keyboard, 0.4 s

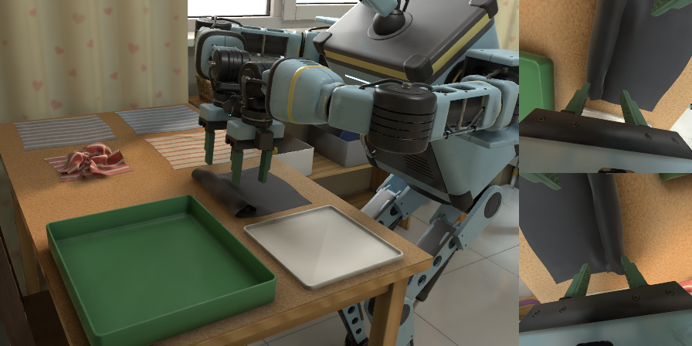R -64 441 1098, -7 100 -6, -85 -9 -52, 55. L 1 441 991, -8 100 -5, 85 9 52, 54. Base. Camera 506, 2 40 92, 100 -5 0

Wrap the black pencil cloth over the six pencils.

R> d35 r3 w24 i2 l4 x6 L> d40 r3 w15 i2 l4 x6
